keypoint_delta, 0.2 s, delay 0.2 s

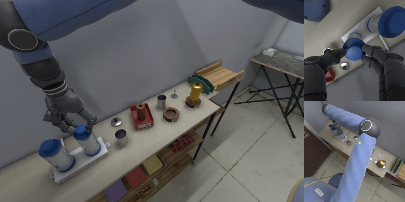R -280 424 315, 0 100 0, -100 0 9, 38, tips 0 -33 176, 15 28 178, -15 28 178. Base. Camera 620, -1 68 74, 100 1 0

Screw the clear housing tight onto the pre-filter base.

R510453493528505504446493503t500477501i500524500m500524500 B500500500
